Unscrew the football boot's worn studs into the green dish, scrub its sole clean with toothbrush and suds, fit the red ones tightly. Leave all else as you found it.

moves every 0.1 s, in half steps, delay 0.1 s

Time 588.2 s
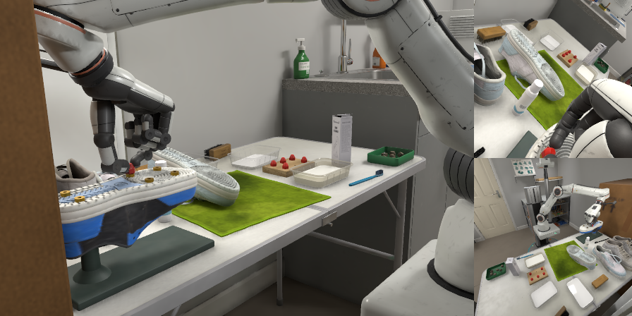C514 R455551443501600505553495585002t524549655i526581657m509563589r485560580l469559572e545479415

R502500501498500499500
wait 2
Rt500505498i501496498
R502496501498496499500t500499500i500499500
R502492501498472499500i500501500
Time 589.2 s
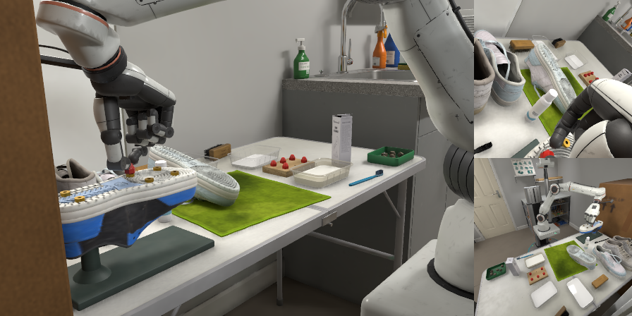C514 R454549444501600505512495599006t524546655i525583657m509563589r485560580l469559572e559470416

R503498502499408502500m500499512r500498508l501497508
R502498501499410502500m500499510r500499506l501499505
R502498501499410502500m499500507l501500503
R502498501496418502500r500500503l501500502
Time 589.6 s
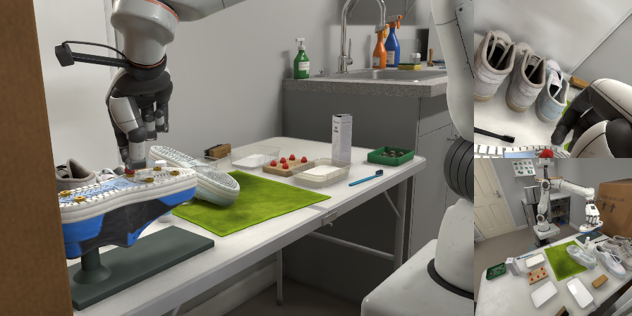C514 R454550444500600504447496585009t524545655i525588657m509561602r486558588l469556580e579462419

R503496499496426502500m500501503l501500502
R502496501498438503500r500500503l500500502
R501496503498448503500r500500503l500500503
R501498503498454503500
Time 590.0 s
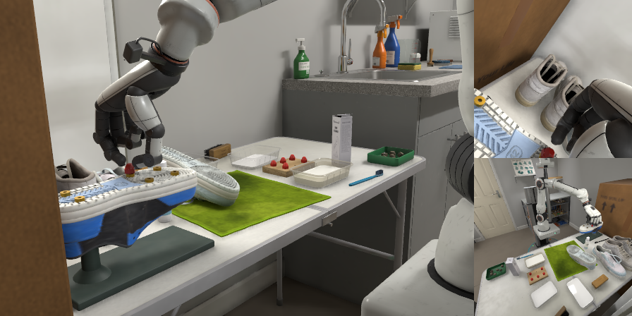C514 R454550444498600503414497550009t525545655i525588657m509562605r486558590l469556582e586461420

R501496503498458503500r500499502
R501496503497460501500
R501496503497462501500r500499501
R500498500497462501500
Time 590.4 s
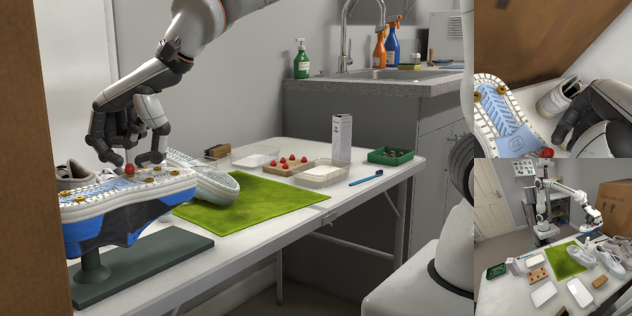C514 R454549444497600502401497516009t525545655i525588657m509562605r486557593l469556584e587461422

R500498500497462501500
R500498500497458501500
R500498500497454501500
R500496500496448502500
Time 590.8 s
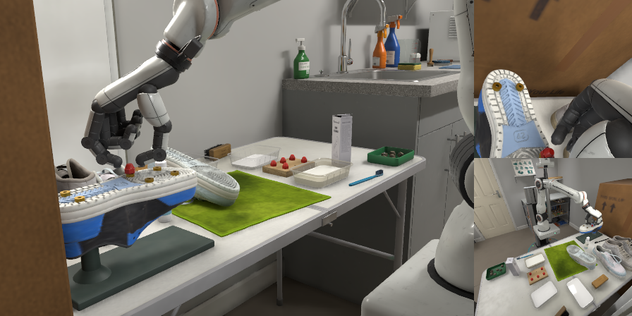C514 R454550444497600502401498490009t525545655i525588657m509562605r486557594l469556584e584462424

R500498500497442501500
R498498499497436501500
R498498499496430500500
R498498499497424498500
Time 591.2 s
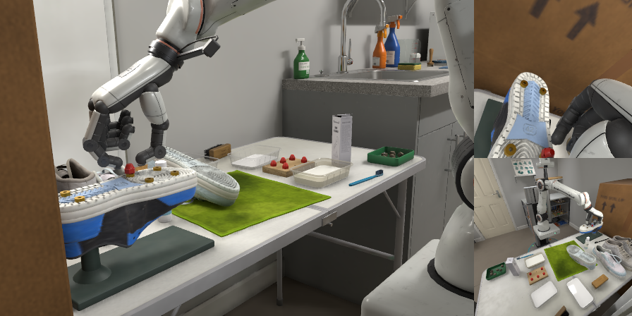C514 R453550444497600501417498444009t525545655i525588657m509562605r486557594l469556584e572465430

R499498497497418498500
R499500497497414498500
R501504498497414498500
R501506498497422498500
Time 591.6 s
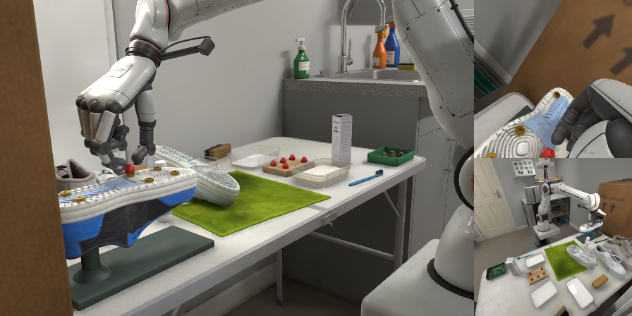C514 R453550443498600499466498406009t525545655i525588657m509562605r486557594l469556584e553476438

R499506497498434496500
R500504496498456496500
hold
hold
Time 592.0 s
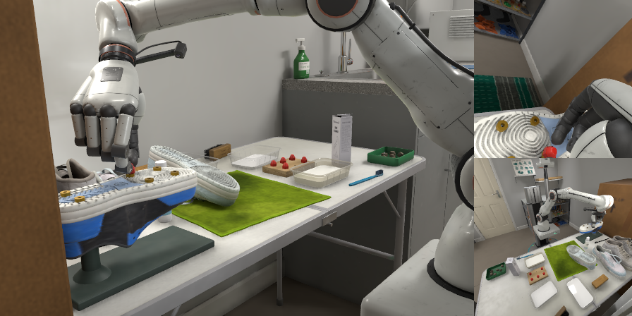C514 R453552443499600498506498400009t525545655i525588657m509562605r486557594l469556584e543484440

hold
hold
Rt500504500i501496500
Rt500505500i501495500
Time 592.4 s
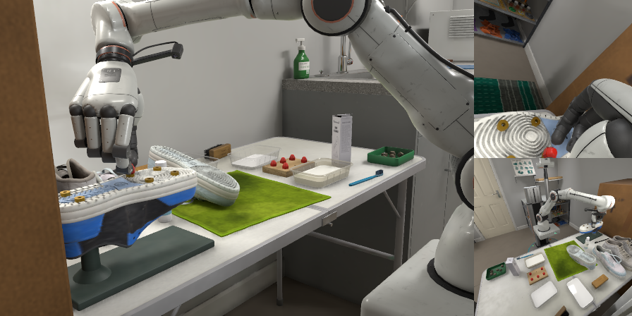C514 R453552442500600497507497400009t525545655i525588657m509562605r486557594l469556584e542485441

Ri501495500
Rt500499500i500495500
Ri500495500
Rt500502498i500498498
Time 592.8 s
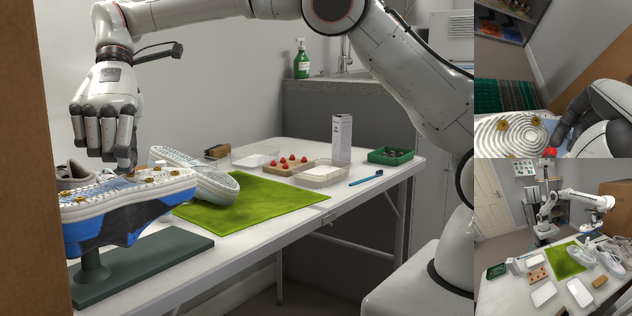C514 R453551442500600497507497400004t525547655i526582657m509562605r486557594l469556584e542485441

Rt500505498i500498498m500500497r500501497l501500498
Rm500500495r500500496l501500497
R503498502500508500500t500505499i500496499r500500496l501501496
R503498502500530500500m500500496r500501497
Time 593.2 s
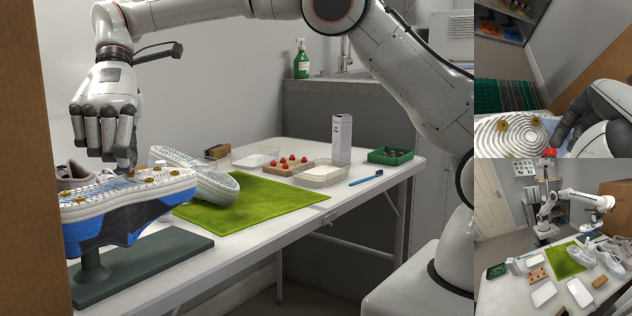C514 R453551442500600497506497400003t524548655i526582656m509562601r486557591l470556582e543484441

R502498504500556500500i501496499r500501497l500500498
R502500504502574501500
R502500504501582503500
R504500505501586503500
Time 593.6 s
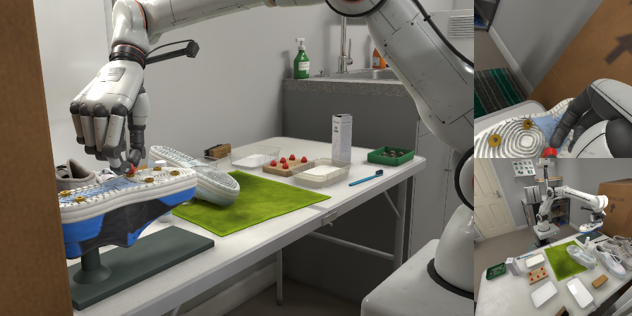C514 R453551443501600498471498404002t524548655i526582657m509562599r486558587l470556579e552476439

R504500505502586504500
R505500503502584504500
R505500503502578504500
R506500501502568504500
